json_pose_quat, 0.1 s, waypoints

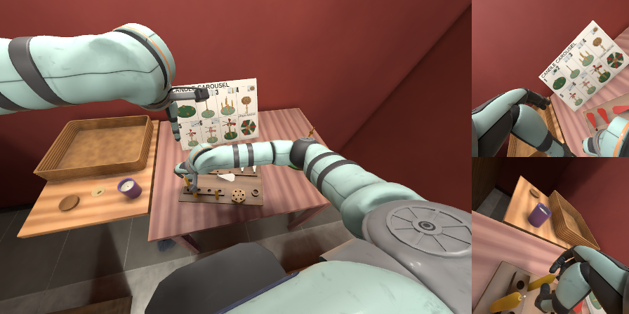R 467 24 63, 0 0 -100, 71 71 0, 12, tips 14 22 91, 15 57 92, 6 37 62. L 467 -1 335, 0 0 -100, -100 0 0, 81, tips 13 10 103, 18 -89 104, 3 -90 105. Camera 130 -28 606, 55 -24 -80, -35 -94 4
{"right": {"position": [0.467, 0.024, 0.063], "rotation": [0.001, 0.382, 0.924, 0.000], "gripper": 0.012, "thumb": [0.014, 0.022, 0.091], "index": [0.015, 0.057, 0.092], "middle": [0.006, 0.037, 0.062]}, "left": {"position": [0.467, -0.001, 0.335], "rotation": [0.000, 0.707, -0.707, -0.001], "gripper": 0.081, "thumb": [0.013, 0.010, 0.103], "index": [0.018, -0.089, 0.104], "middle": [0.003, -0.090, 0.105]}}

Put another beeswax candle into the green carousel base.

{"right": {"position": [0.467, 0.024, 0.055], "rotation": [0.002, 0.383, 0.924, 0.002], "index": [0.014, 0.056, 0.092]}, "left": {"position": [0.467, -0.002, 0.334]}}
